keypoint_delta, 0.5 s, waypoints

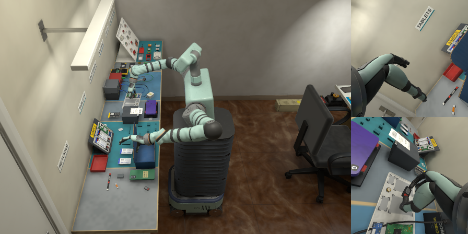R -335 1393 1805, 3 100 -1, -45 1 -89, 15, tips 14 20 91, 14 57 92, 6 38 52. L -254 1175 1084, -56 83 -6, 82 55 -16, 81, tips 13 10 103, 18 -89 104, 3 -89 105. Base. Camera 1450, 0 66 75, 100 0 0

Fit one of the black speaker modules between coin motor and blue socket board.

R528531518490499488516499511t500502498i501494498m500500500 L500500500 B500500500
